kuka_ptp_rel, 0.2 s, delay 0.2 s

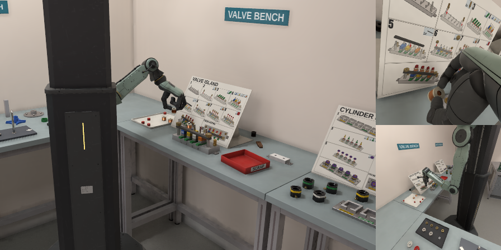R joints 62 0 121 -24 -93 37, 234 -433 118, 1 0 -100, -28 -96 -1, 9, tips 22 36 128, 24 74 131, 8 54 76, -13 51 67. Torso joints 697. Base. Camera -1638 -74 666, 93 -21 -31, -22 -98 3

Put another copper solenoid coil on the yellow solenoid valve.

PTP_REL {A1 7.29, A2 1.21, A3 0.38, A4 3.90, A5 0.45, A6 -6.26}
GRIP(0.0)
